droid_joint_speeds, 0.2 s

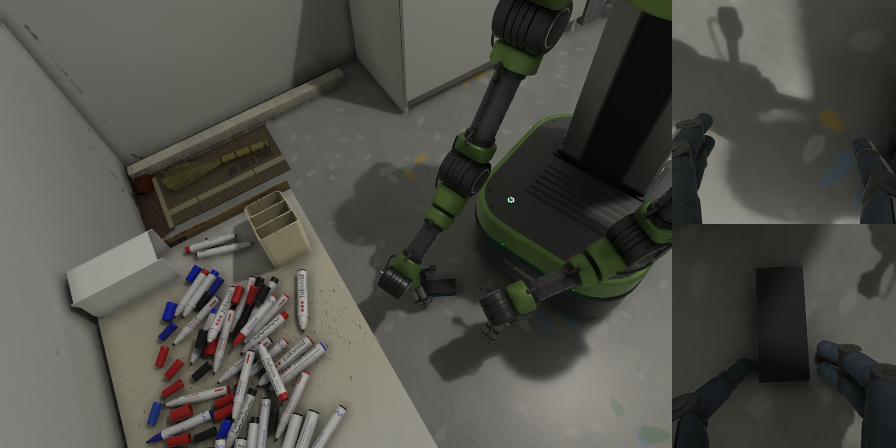R joints 0 24 37 -15 -102 -53, 434 -211 30, -27 28 -92, 69 73 2, 60, tips 0 -39 145, 12 39 146, -12 39 146. L joints -28 8 69 19 -113 29, 377 28 66, 0 0 -100, -100 0 0, 126, tips 0 75 145, 12 -74 147, -12 -74 147. Torso joints 27. Camera 917 184 1478, -28 -45 -85, -69 71 -15

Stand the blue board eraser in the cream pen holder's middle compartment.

[0.00, 0.01, -0.02, 0.00, 0.01, 0.00, 0.53, 0.000, -0.015, 0.002, 0.000, 0.001, 0.000, 0.000, 0.001, 0.000, 0.00, 0.00, 0.00, 0.00, 0.00, 0.00, 0.00, 0.000, 0.000, 0.000, 0.000, 0.000, 0.000, 0.000, 0.000, 0.000, 0.000]
